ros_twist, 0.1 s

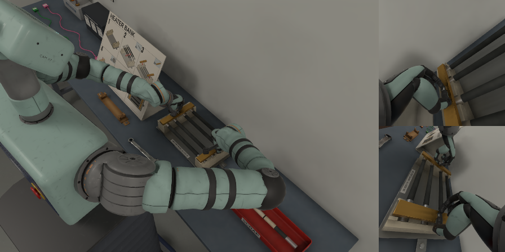R 456 -140 60, -1 0 -100, 61 79 -1, 3, tips 14 27 90, 17 48 91, 6 37 55. L 486 88 59, 0 0 -100, -99 -13 0, 3, tips 15 -27 89, 15 -49 91, 6 -37 55. Base. Camera -108 -540 1011, 46 44 -77, 68 -74 -1

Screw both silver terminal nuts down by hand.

right_twist: {linear: {x: 0.004, y: -0.012, z: 0.003}, angular: {x: -0.01, y: -0.02, z: -1.70}}
right_gripper: {position: 0.000}
right_thumb: {thumb_x: 0.000, thumb_y: 0.000, thumb_z: 0.000}
right_index: {index_x: 0.000, index_y: 0.000, index_z: 0.000}
right_middle: {middle_x: 0.000, middle_y: 0.000, middle_z: 0.000}
left_twist: {linear: {x: 0.007, y: -0.001, z: 0.000}, angular: {x: 0.07, y: -0.03, z: -1.59}}
left_gripper: {position: 0.000}
left_thumb: {thumb_x: 0.000, thumb_y: 0.000, thumb_z: 0.000}
left_index: {index_x: 0.000, index_y: 0.000, index_z: 0.000}
left_middle: {middle_x: 0.000, middle_y: 0.000, middle_z: 0.000}
cmd_vel: {linear: {x: 0.000, y: 0.000}, angular: {z: 0.00}}
